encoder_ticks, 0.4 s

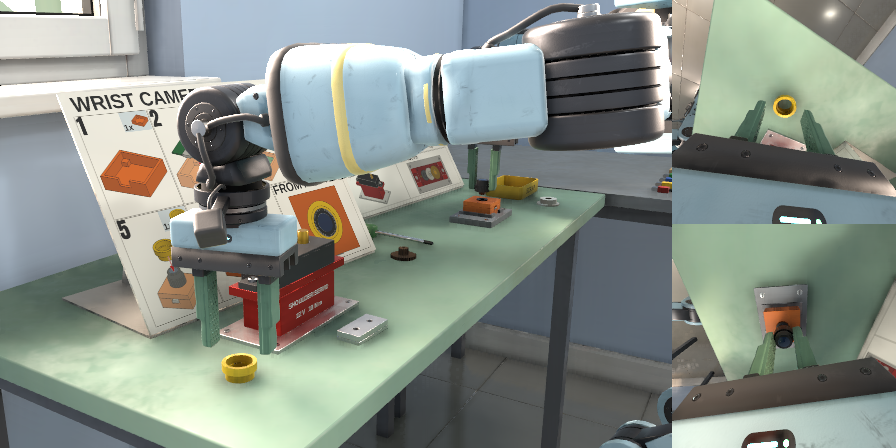R joints 126 9 -93 91 91 -86 -32, 492 26 68, 0 1 -100, 91 40 0, 25. L joints 120 107 -93 87 92 -82 -82, 289 715 45, -1 0 -100, 87 49 -1, 50. Torso joints 273. Base. Camera -238 1078 330, 70 -66 -26, -68 -73 0
3483,2152,986,3084,3083,1065,1684,25,3409,3268,994,3033,3094,1110,1118,50,273,0,0,2048

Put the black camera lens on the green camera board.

3475,2151,982,3086,3075,1071,1687,16,3409,3268,994,3033,3094,1110,1118,50,273,0,0,2048
